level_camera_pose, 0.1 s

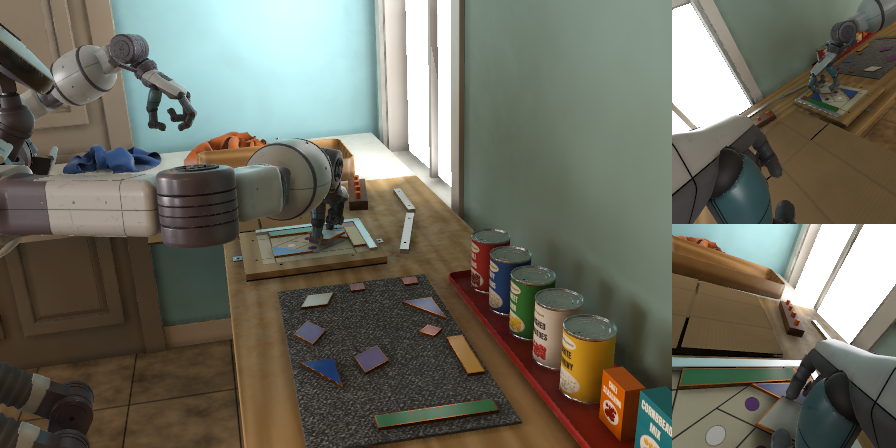R -60 609 1543, -14 98 13, 41 -6 91, 25, tips 24 26 134, 25 89 136, 9 55 79. L -467 420 1894, -3 98 -17, -99 0 17, 19, tips 25 -31 133, 25 -86 135, 9 -54 93. Camera 641, -2 35 94, 100 6 0
R485652636486598513541494591025t500500500i500500500m500500500 L383605723497598483401500517019t500500500i500500500m500500500

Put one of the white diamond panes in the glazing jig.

R485653636487598514541492591010t501512496i502487496m500499501 Lm499500499
